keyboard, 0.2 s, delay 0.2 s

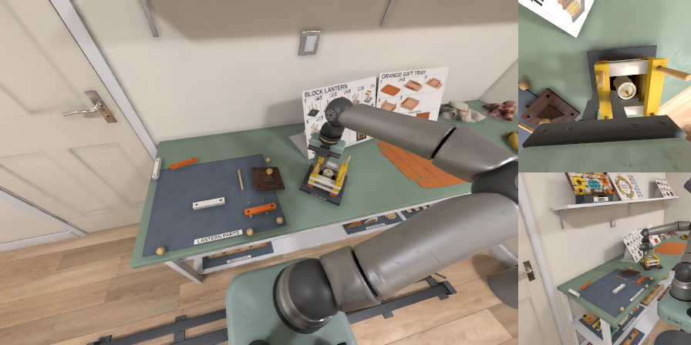R 233 488 466, 0 100 0, 88 0 -47, 21. Base. Camera 588, 0 75 66, 100 0 0

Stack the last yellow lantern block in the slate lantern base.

> z15
